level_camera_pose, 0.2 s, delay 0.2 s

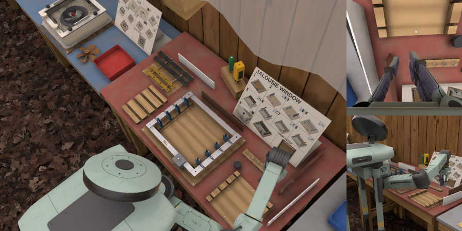R 254 1418 511, 0 100 0, -60 0 80, 24. Base. Camera 1520, -11 85 52, 99 12 0
R564854378500600500440500580024 B500500500

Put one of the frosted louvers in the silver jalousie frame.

B506468500
